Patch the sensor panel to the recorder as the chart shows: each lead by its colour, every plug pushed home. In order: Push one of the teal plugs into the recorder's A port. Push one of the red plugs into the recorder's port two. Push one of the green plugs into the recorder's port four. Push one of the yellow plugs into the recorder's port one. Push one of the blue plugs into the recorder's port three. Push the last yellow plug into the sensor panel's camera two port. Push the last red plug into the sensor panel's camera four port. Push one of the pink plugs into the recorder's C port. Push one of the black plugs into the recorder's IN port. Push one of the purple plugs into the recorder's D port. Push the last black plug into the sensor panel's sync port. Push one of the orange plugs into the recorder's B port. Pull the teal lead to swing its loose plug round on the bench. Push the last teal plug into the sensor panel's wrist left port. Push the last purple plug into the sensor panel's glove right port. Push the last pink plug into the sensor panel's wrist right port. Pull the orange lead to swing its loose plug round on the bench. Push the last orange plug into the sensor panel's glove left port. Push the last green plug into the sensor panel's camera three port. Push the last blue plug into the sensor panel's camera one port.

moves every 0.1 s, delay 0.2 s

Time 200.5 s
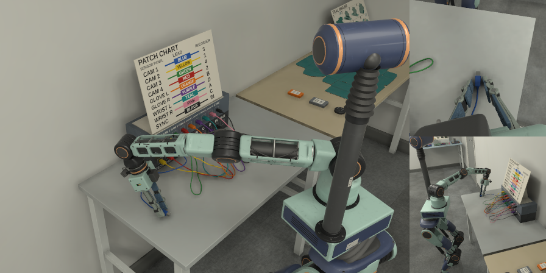C534 R462781544537593492478500402028e518698524

hold
hold
R499498500
R498487501500498500500
R497475504500494500500
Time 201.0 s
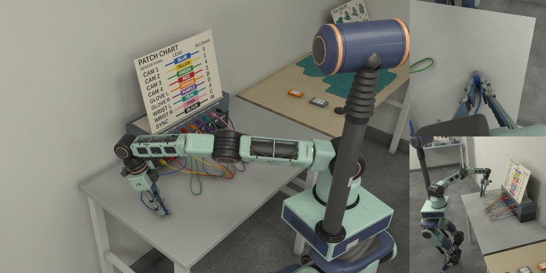C534 R462781544537593492478500402014e518698525

R499467512500483500500
R502467520500472499500
R505472523500466499500
R507478524500465499500
R507483523501465500500
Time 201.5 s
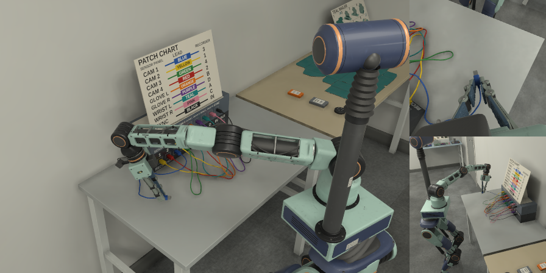C534 R461767550538593503508500400014e519693525

R506486524501465500500
R506487523501465500500
R506488523501465500500
R506489522501465500500
R506489521501465500500
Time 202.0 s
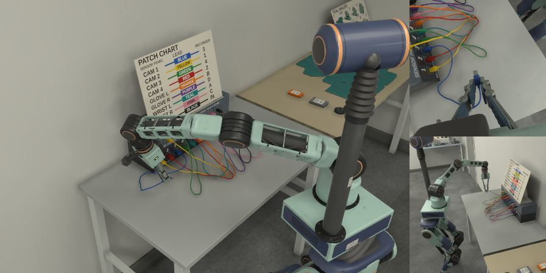C534 R465759563528593525567500426014e523675513

R506490521501465500500e519467490
R506490521500465500500
R505490522500466500500
R505490523501465500500
R506490524501465500500
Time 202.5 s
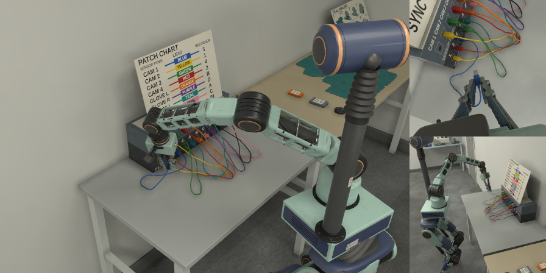C534 R468753574507592538598500482014e533656508

R506490524500466500500
R504491526500466500500
R502492529500465500500
R495497532500466500500
R487503533500470500500
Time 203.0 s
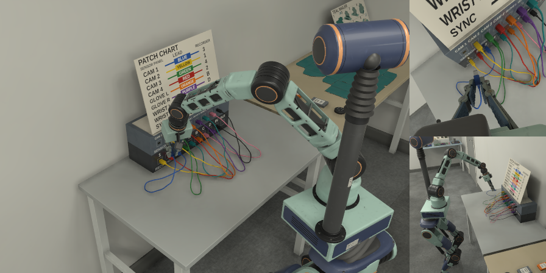C534 R471749586484592536592500539014e546640520

R482507528500481500500
R482508519
R489505509500499501500
hold
hold
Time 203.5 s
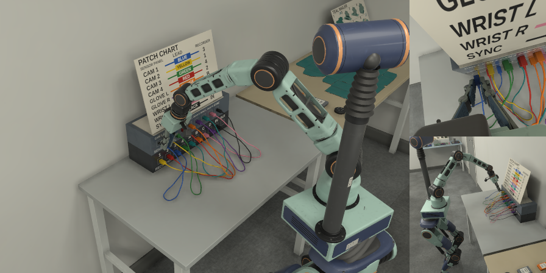C534 R464750602471592526568500574014e548641541

hold
hold
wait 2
R498500500
R497500501
R496501502
